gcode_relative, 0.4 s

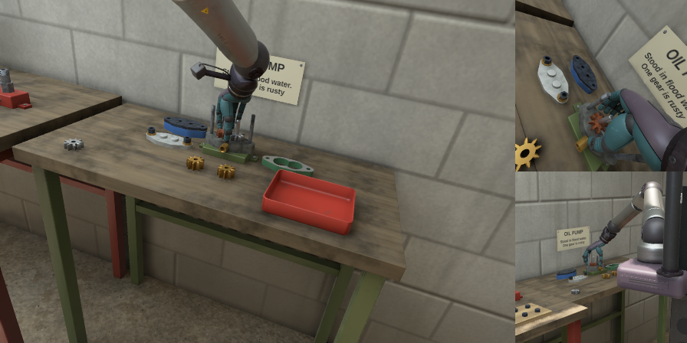R 578 -343 62, 0 0 -100, 92 40 0, 57, tips 15 10 124, 21 81 125, 4 83 125, -13 84 122, -27 85 110. Base. Camera -213 -498 389, 88 6 -47, 14 -98 14

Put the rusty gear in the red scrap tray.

G91 G1 X0.0 Y0.0 Z0.0 A0.0 B0.0 C0.0 S44.2
M100 (thumb) 0.1 4.4 0.0
M100 (index) -0.2 -4.7 0.0
M100 (middle) 0.0 -6.0 0.1
M100 (ring) 0.0 -6.0 0.0
M100 (little) 0.1 -5.5 0.2
